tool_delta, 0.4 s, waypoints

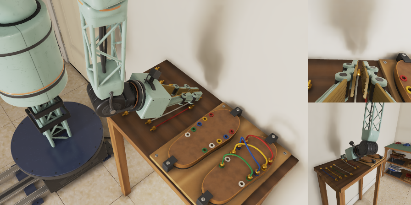R 134 716 661, 77 45 45, 50 0 -87, 10. Base. Camera 760, 0 75 66, 100 0 0

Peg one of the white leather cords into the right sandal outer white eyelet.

R483500512499500500501 B500500500
